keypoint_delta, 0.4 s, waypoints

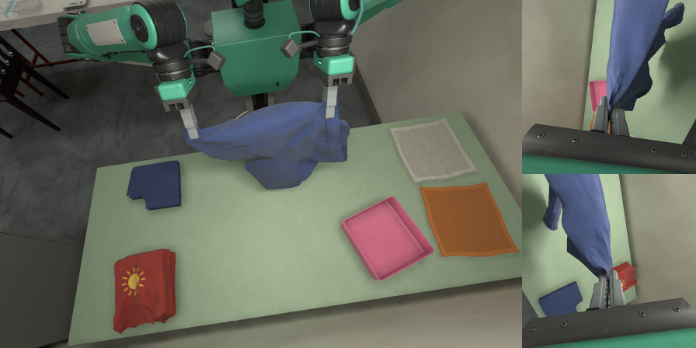R -182 437 302, 7 87 -49, 9 -50 -86, 3. L 127 441 348, 6 87 -50, -11 50 86, 4. Base. Camera 947, -6 91 40, 100 6 0

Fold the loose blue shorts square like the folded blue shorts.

R500500499501498496501502504 L499497500503502503504497495 B500500500
